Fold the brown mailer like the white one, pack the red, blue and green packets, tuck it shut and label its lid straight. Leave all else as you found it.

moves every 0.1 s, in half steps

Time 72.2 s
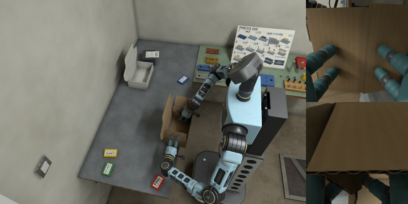C553 R528864481464593510472500404000t518493628i519508628m481504628r481490631e593807537 L513847428527525593493597476055t519536631i519465631m481464631r481535631e555809333

R503520502499500497500m500488494 L503500514454500514500
R503514502499500494500m500485491 L507500516454500514500
R502508504498500492500 L507498516456500515500
R502500504498500492500t500504498m500484491 L507498516457498516500
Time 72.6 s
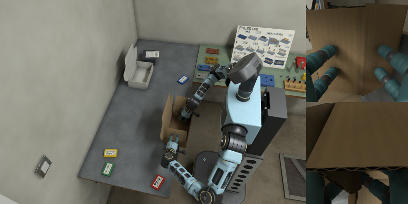C553 R528864481468594509472500404000t518493628i519508628m481504628r481490631e592807536 L514848430524551583486586451055t519536631i519464631m481464631r481535631e551803329

R503496502498500492500t500503498m500484491 L507500516458498519500
R502494501498500492500 L508500517459498521500
R502494501t500503498m500492496 L507502516459498524500
Ri500493497m500489493 L505504515460496527500
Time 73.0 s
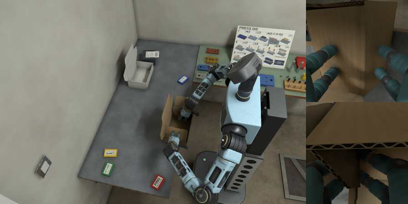C553 R528864481473596508471500404000t518491628i519507629m481505628r481490631e591807536 L515848432516571568477570432055t519536631i519465631m481464631r481535631e546800329

Rt500503497m500486491 L505508515463496529500i500499500
Rm500484490 L505510515466494533500
Rt500503498 L503514514469494535500
Rt499503498i500495498 L504516512471492536500
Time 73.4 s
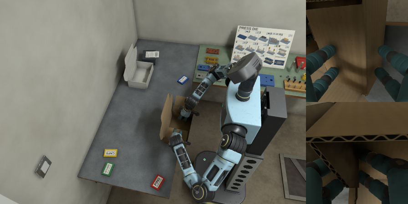C553 R528863481473596508471500404000t518490627i519506628m481504628r481490631e591807536 L515850433502584555469552421055t519536631i519464631m481464631r481535631e542801332

L503516511472490537500i500500501
L503516511474490538500
L503518511475488541500
L501516510479490538500e497528538
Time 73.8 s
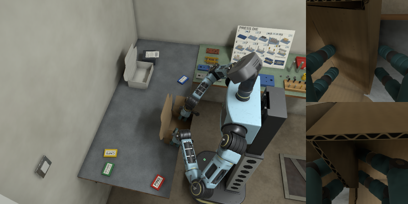C553 R528863481473596508471500404000t517490627i519506628m481504628r481490631e591807536 L514853435477589539464530412056t519536631i519463631m481464631r481535631e542805338

L500510507486492527500i500501500e497518528
hold
L500502500497498505500i500502500
hold
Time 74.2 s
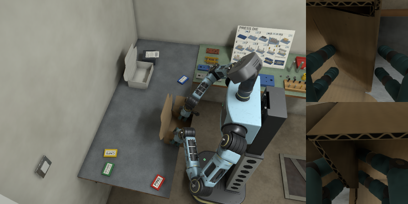C553 R528863481473596508471500404000t517490627i519506628m481504628r481490631e591807536 L514854436469588535464523409056t519536631i519464631m481464631r481535631e541808341

hold
L500504500498500503500t500499500i500501500m500501500r500499500
L498508499494496513500t500495500m500505500r500495500
L495514497490490527500i500499500
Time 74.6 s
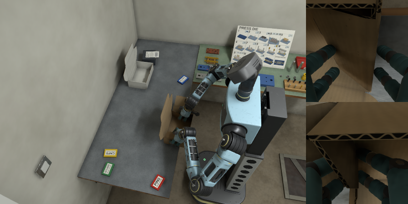C553 R528863481473596508471500404000t517490627i519506628m481504628r481490631e591807536 L514855436465588533464520409053t519533631i519464631m481467631r481533631e541808342

L493518496490486536500t500495500i500499500m500505500r500495500
L492520497488484542500t500495500m500505500r500495500
L492518497486484541500t500495500m500505500r500495500
L493518496487486539500t500501500m500505500r500495500
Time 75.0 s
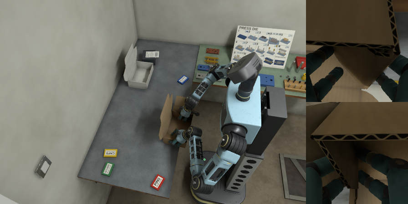C553 R528863481473596508471500404000t517490627i519506628m481504628r481490631e591807536 L512857435444579523470506405050t519528631i519461631m481472631r481528631e544812346

L493512496492490528500t500502500i500501500m500505500r500495500
L496508495496494518500m500505500r500499500
L497504493498498511500m500505500
L497504493i500501500m500505500r500501500
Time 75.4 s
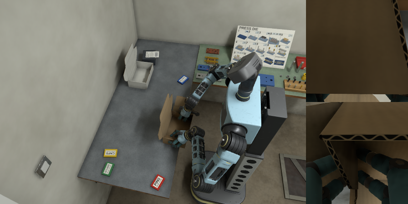C553 R528863481473596508471500404000t517490627i519506628m481504628r481490631e591807536 L511858435435573519472500404053t519530631i519461631m481478631r481526631e546815348

L496504491501500506500m500505500
Lm500505500
L497502493501500506500i500501500m500501500r500499500
L497502493t500494499i500510500m500508498r500490498
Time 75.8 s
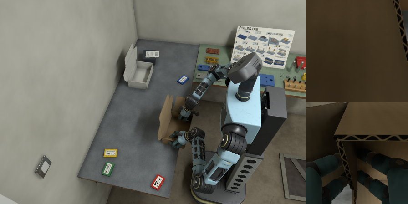C553 R528863481473596508471500404000t517490627i519506628m481504628r481490631e591807536 L510859434433571520472500404053t519530631i519461631m481481631r481526631e546814347

L496502491500500504500m500507498
Lt500494499i500510499m500508497r500490497
L497500493502500504500t500496499i500509499m500508497r500490497
L499500494502500504500t500496499i500508499m500509497r500490497
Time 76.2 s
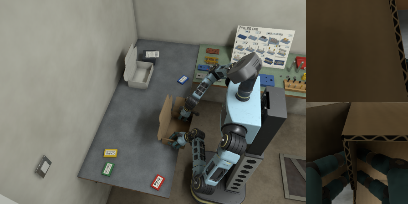C553 R528863481473596508471500404000t517490627i519506628m481504627r481490631e591807536 L509859433432570520472500404039t519524630i519468631m481485630r481521630e547814346

Li500508499m500509497r500489497
Lt500496499i500507499m500510496r500489497
Li500506498m500511495r500488496
Lt500496499i500505499m500512495r500488496
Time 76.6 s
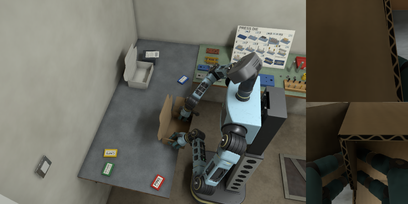C553 R528863481473596508471500404000t517490627i519506628m481504627r481490631e591807536 L509859432431569520472500404028t519520629i519476629m481487629r481518630e547814345

Lt500496499i500505499m500513494r500487495
Li500507498m500514494
Lt500497499i500507498m500515493r500487495
Lt500496499i500507498m500516493r500486494
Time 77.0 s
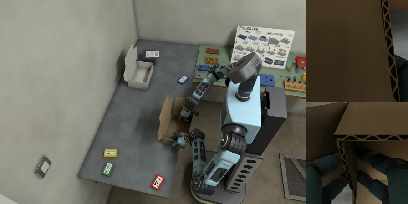C553 R528863481473596508471500404000t517490627i519506628m481504627r481490631e591807536 L509859432431569520472500404023t519519629i519479629m481488629r481517629e547814345

Lt500495498i500507498m500516492r500484493
Lt500494498i500508498m500517492r500483493
Lt500494498i500509497m500518491r500482492
Lt500493498i500511497m500520490r500481492
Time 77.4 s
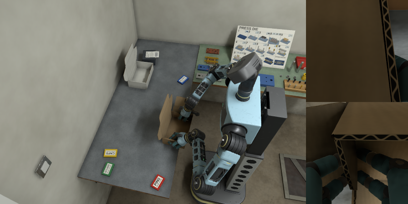C553 R528863481473596508471500404000t517490627i519506628m481504627r481490631e591807536 L509859432431569520472500404021t519518628i519480629m481489629r481516629e547814345

L502498497i500511496m500520489r500480491
Lt500492497i500512496m500521488r500478490
Li500513495m500522488r500477489
Lt500491497i500514495m500523487
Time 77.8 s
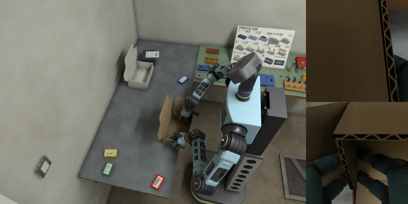C553 R528863481473596508471500404000t517490627i519506628m481504627r481490631e591807536 L509859432431569520472500404020t519517628i519481629m481489629r481516629e547814345

Lt500490496i500515494m500524486r500475488
Li500516493m500525485r500474487
Lt500489496i500518493m500526484r500473486
Lt500488495i500519492m500527483r500472485
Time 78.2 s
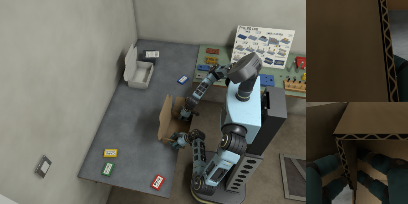C553 R528863481473596508471500404000t517490627i519506628m481504627r481490631e591807536 L509859432431569520472500404019t519517628i519482628m481489629r481516629e547814345

L503500499503502499500t500491496i500515494m500524486r500476487
L501500498506508499500r500475487
L501500498511512497500t500491497
L501500498514516497500m500524486
